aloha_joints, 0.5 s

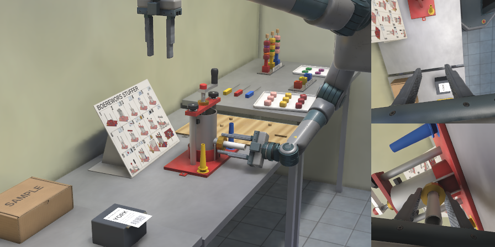R joints 18 13 -85 78 -74 -79 56, 542 -18 72, 100 -2 0, 1 55 -84, 55. L joints 120 53 -115 99 -73 87 -51, 598 370 493, 0 0 -100, -100 3 0, 57. Torso joints 884. Camera -260 1982 884, 41 -85 -32, -90 -43 0
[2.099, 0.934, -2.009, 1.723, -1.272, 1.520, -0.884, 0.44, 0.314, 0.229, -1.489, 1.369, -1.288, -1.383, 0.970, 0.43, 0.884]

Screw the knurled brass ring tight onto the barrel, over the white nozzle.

[2.099, 0.933, -2.009, 1.723, -1.272, 1.519, -0.884, 0.44, 0.314, 0.229, -1.490, 1.365, -1.295, -1.384, 0.988, 0.54, 0.884]
